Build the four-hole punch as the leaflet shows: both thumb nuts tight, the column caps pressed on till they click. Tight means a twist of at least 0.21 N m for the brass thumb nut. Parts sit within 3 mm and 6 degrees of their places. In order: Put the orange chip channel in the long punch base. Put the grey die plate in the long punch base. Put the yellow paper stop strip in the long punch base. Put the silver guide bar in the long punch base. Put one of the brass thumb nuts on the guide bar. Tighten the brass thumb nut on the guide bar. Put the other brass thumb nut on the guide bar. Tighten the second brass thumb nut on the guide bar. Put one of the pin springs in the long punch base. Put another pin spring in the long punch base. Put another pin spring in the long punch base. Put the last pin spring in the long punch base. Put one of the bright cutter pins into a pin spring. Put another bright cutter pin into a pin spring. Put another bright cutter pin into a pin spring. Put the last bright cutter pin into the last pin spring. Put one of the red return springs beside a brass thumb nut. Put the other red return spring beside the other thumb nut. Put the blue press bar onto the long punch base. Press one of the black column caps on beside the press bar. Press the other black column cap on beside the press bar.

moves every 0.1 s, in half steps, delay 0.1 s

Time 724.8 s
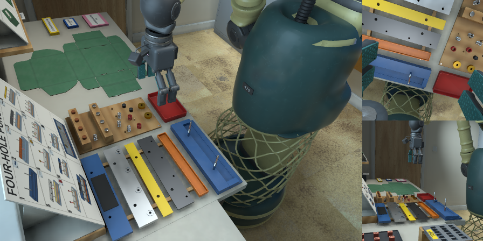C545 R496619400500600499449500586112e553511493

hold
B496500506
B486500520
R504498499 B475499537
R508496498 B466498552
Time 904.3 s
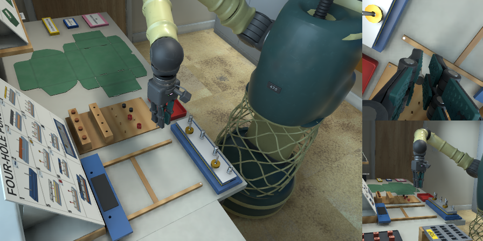C545 R503652404499600499429499429012e484565520

R590492453e527476437
R592492452e528478436
R590490453e530480436
R590490453e534480433
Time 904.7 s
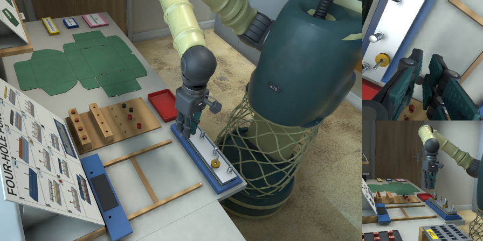C545 R523650394499600499429499429012e490560506

R590490453e536480434
R592490452e538482434
R592492452e542484433
R586500454e542488433
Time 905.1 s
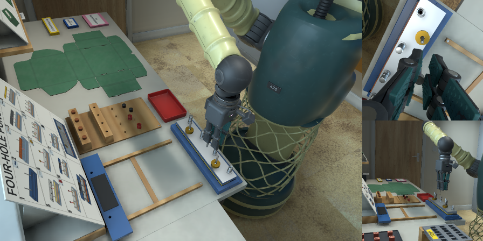C545 R542648383499600499430499429012e498555490

R584512456e540496431
R568528464
R542544478
R518538490
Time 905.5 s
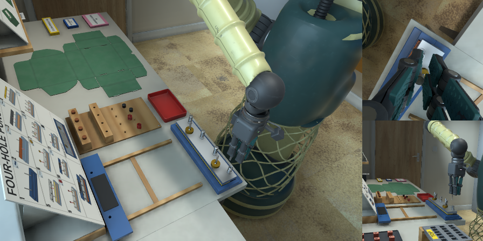C545 R559652374499600500430499429012e507554476

R503520497
R500504500
hold
hold
R500510500
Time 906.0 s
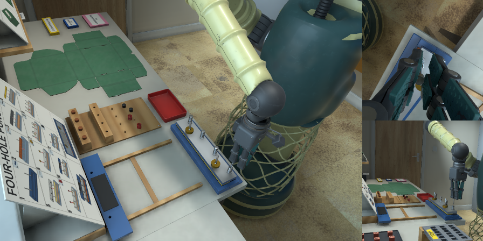C545 R560656374499600499430499429012e508555472

R500522500e492514494
R500528500
R498530500
R500528502
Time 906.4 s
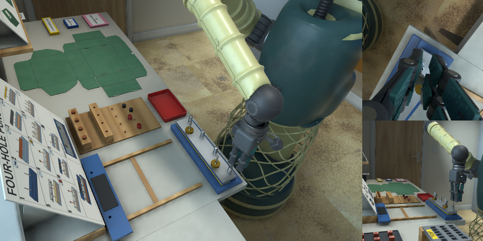C545 R560660374499600499429499429012e507557471

R502524502
R500518500
R498514500
hold
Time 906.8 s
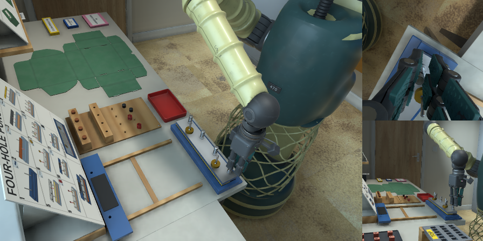C545 R560665374499600499430499429012e507559469

hold
hold
R500500500500500500514
hold
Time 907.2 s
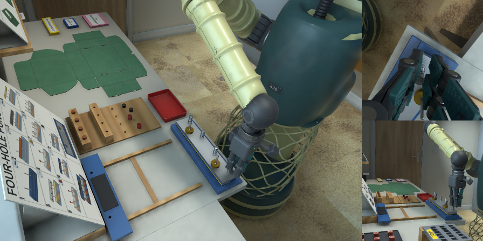C545 R560666374499600499430499429012e507559469

hold
hold
R502498500
R502488500
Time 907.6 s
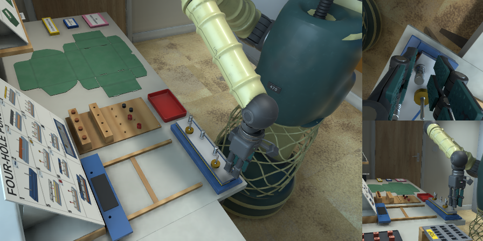C545 R560666374499600499430499429026e507559469

R498474500
R480452513500504500500e489486533
R461440525500508500500e480480556
R435458539500514500500e470484568
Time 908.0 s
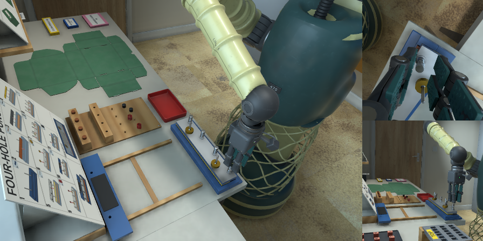C545 R557658376499600499428499431026e507557473

R419486549500518500500e464496574
R412508553500520500500e462504574
R412516555502520500500e463508570
R412516555502520500500e465510570
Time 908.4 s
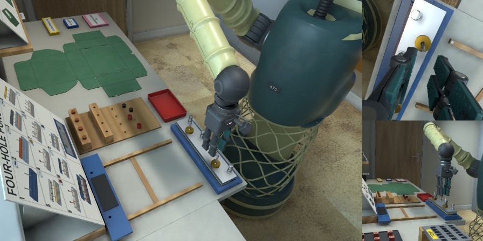C545 R539656386500600498419499441026e499555489

R412518555500520500500e469510569
R412518555500520502500e470512568
R412516553500520502500e472514568
R414518553502520502500e474516567
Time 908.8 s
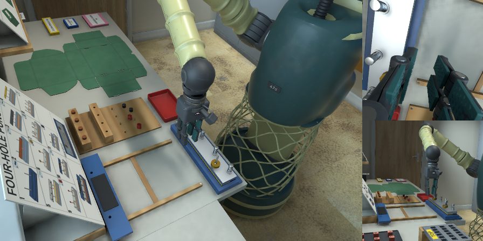C545 R520660399500600498411499454026e491558504

R414518553502520502500e478516565
R412518555500520500500e478518567
R412516555500518500500e480518566
R414518553500518502500e483520561
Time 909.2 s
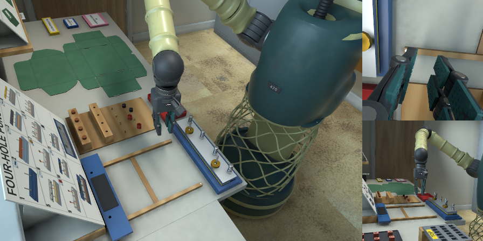C545 R500664411500600498405500468026e486562519

R417520550500518502500e486522555
R431522540500516502500e489520541
R449522530500512502500e490516527
R475516516
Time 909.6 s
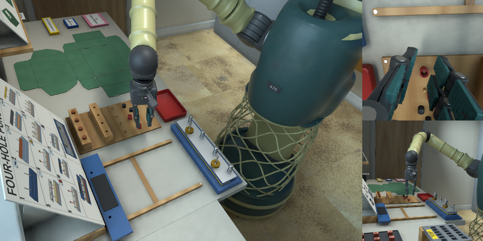C545 R484669421500600498402499480026e482567532

hold
R502498500
hold
R500504498500502500500
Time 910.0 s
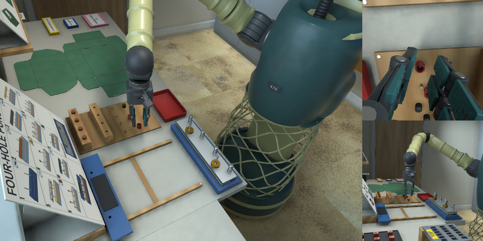C545 R482670422499600498402499481026e481568534

R502522498
R503540497502500500500
R502540500
R500532500
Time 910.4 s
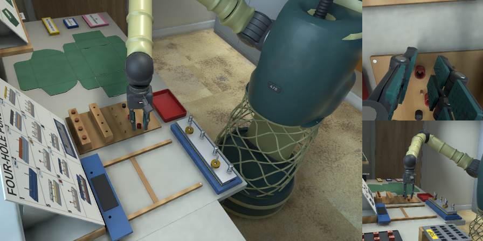C545 R482676422500600499402500482026e481569532

R502516500
R502504500
hold
hold
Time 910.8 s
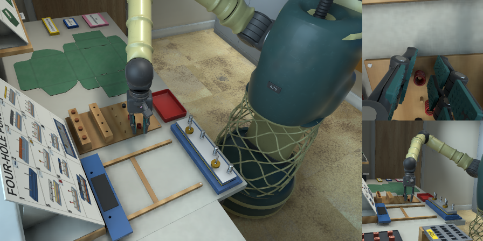C545 R482680422500600499402499482026e480571530

R500498500500500500480
hold
hold
hold
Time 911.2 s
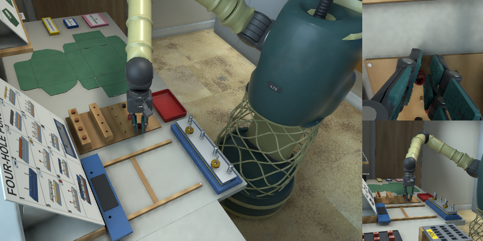C545 R482679422500600499402499482015e480571530

hold
hold
R502492500e499504506
R502476500e502498510
R514456497e510482508
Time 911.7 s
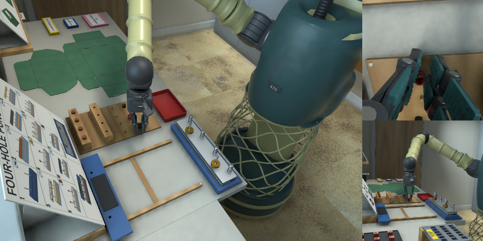C545 R482678422500600499402499482015e480571531

R537436492e517468504
R564434485e521462495
R584444481e525458482
R594458481e525460474
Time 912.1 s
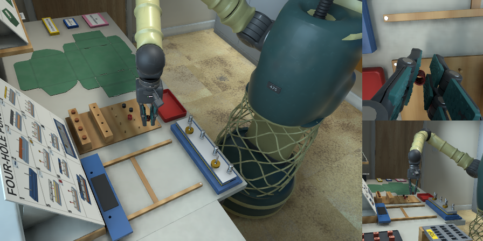C545 R492665420499600499402499482015e484565531

R597462478e526462469
R598466480e527464467
R598468480e529464465
R590476481e525470464
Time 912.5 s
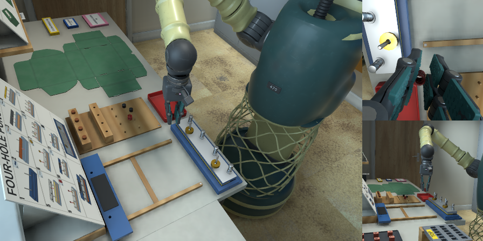C545 R513657415499600499402499482015e490556525

R574488483e519478467
R549498489
R521500495
hold
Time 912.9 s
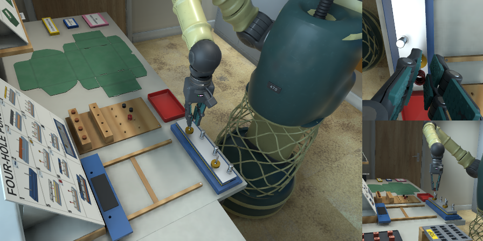C545 R527655412499600499402499482015e495550517

hold
hold
R500510500
R500518500
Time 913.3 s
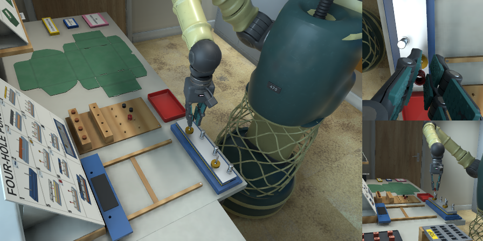C545 R527655412500600499402500482015e495550517

R500524498
R500524498498500500500
R502524500
R500524502e492512492
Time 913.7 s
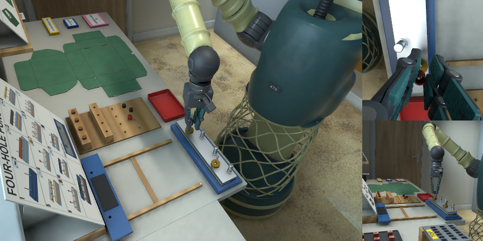C545 R527660412500600498402499482015e494551516

R500524500e492512492
R500524500e496510491
R502518500
R502512500
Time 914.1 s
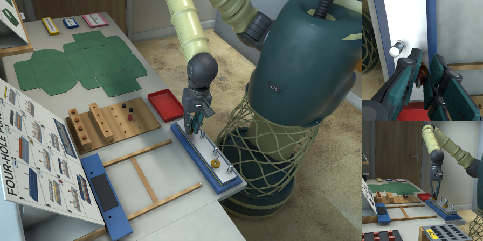C545 R527666412500600498402499482015e493554514

hold
hold
R500502500500500500514
R500502500500500500512
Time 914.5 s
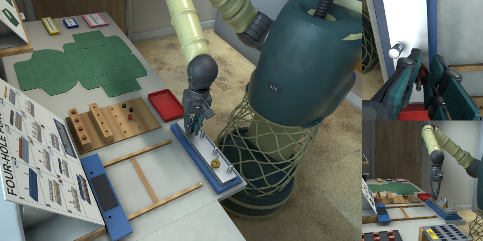C545 R527666412499600498402499482015e493554513

hold
hold
R502496500
R500486500
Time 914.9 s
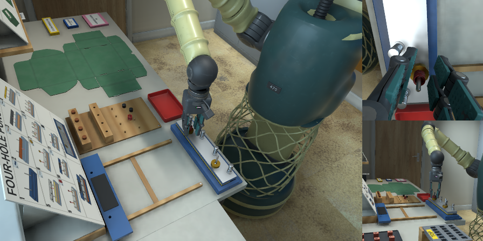C545 R527667412500600498402499482027e493554513

R500474500
R502464502
R498456502e504490519
R487440505e501492533
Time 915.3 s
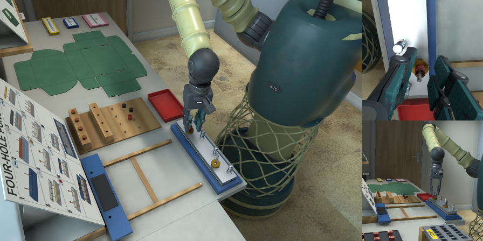C545 R527660412499600498402499482027e494552515

R470434511e502492543
R443460521e491506549
R422500528e477526550
R411524531e472536547
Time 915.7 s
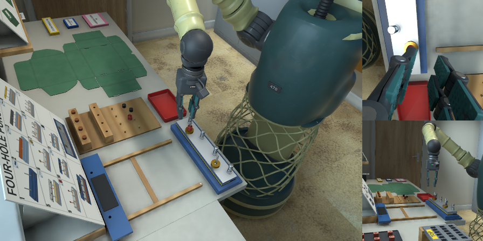C545 R518650416499600498402499482027e493551524

R411530533e475536543
R413528532e477534542
R413528530e478534540
R411528531e480534537
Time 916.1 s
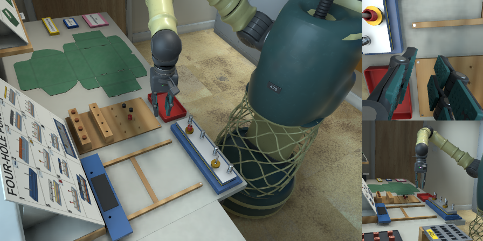C545 R498657423500600498402500482027e487559535

R413530532e481534535
R415530532e483534533
R420536528e483534526
R441540520
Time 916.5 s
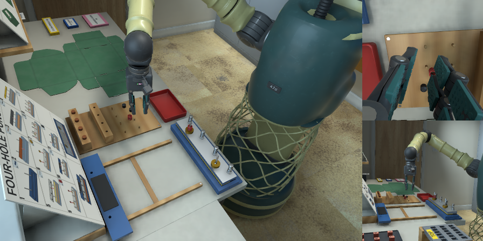C545 R479664430500600499402500482027e483567543

R466542512
R489528505
hold
hold
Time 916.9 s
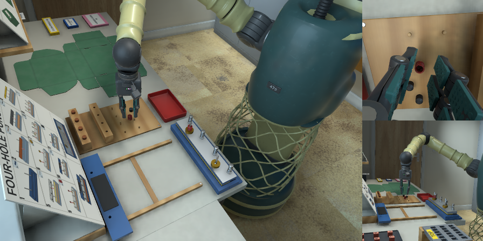C545 R472671432500600499402499482027e480572545

hold
R502520500
R502542500
R502544500e491518488
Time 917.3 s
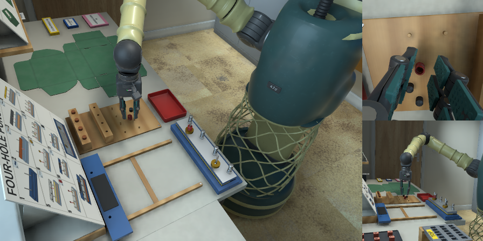C545 R472674432499600499402499482027e480572544

R502532500e492516492
R502514500e495510495
hold
R500500500
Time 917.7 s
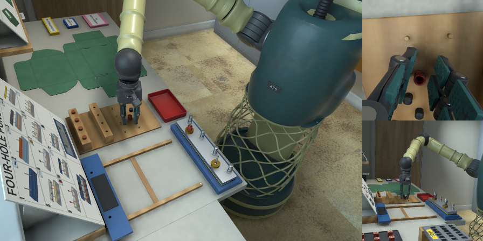C545 R472679432499600499402499482027e479575542

hold
hold
hold
R502498500502500500480
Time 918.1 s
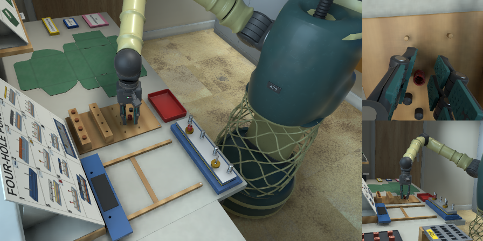C545 R472680432499600499402499482027e478575543

hold
hold
hold
R500496500
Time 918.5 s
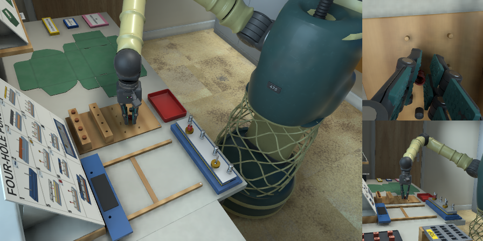C545 R472679432500600499402499482015e479575542

R502490500
R509470494
R521440485
R542428470e517464484
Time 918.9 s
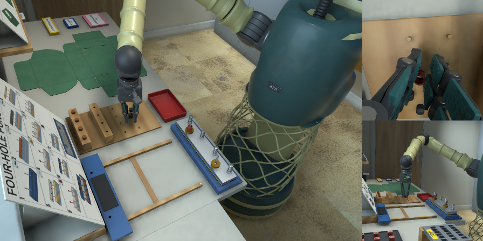C545 R473675431500600499402500482015e479574542

R567442452e516464463
R579464441e518464443
R584476438e518466434
R586480437e519470432
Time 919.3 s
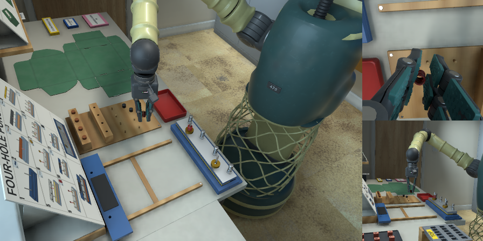C545 R488664421499600500402499482015e483565535

R586484437e521472430
R586484437e524474427
R588482437e526474426
R588484437e529478428
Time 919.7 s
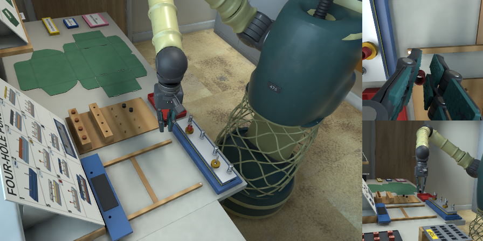C545 R507660407499600500402499482015e488559518

R586484437e532478425
R586484437e535480426
R586484437e536482426
R586486437e539484428
